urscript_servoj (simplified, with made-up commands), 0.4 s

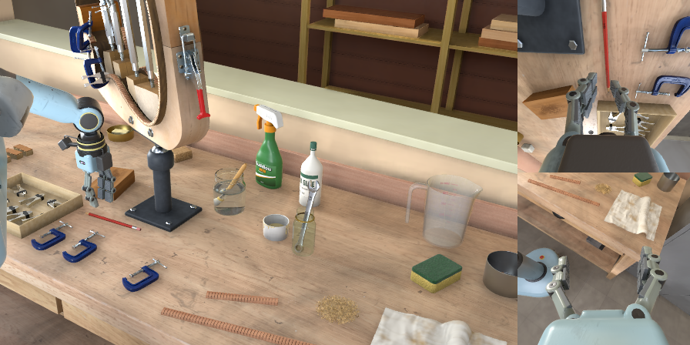R joints 5 37 80 91 -71 88, 470 -331 1006, 37 73 -57, 92 -35 16, 104. L joints -26 63 89 59 -61 -53, 261 593 911, 3 6 -100, -81 -58 -6, 24. Torso joints 647. Camera 162 -711 1604, 33 83 -44, 93 -36 2
right: servoj([0.0839, 0.6463, 1.3933, 1.5955, -1.2398, 1.5421])
right: rq_move(0)
left: servoj([-0.4584, 1.0941, 1.5529, 1.0300, -1.0709, -0.9325])
left: rq_move(195)
set_torso([0.647])

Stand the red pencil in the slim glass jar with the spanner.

right: servoj([0.0846, 0.6460, 1.3931, 1.5943, -1.2401, 1.5427])
left: servoj([-0.4235, 1.0489, 1.4408, 1.1000, -1.0839, -0.9678])
